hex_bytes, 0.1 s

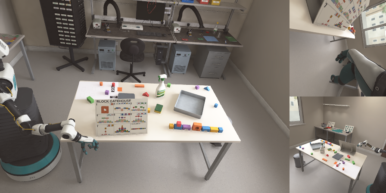R -263 1165 777, 29 87 -41, 81 0 59, 51, tips 15 14 124, 24 80 125, 7 80 125, -10 40 66, -21 40 59. Base. Camera 1256, 6 63 77, 100 -10 0

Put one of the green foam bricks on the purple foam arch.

80080080080080080076B80080080080080080080080080080080080080080080088A9797B7
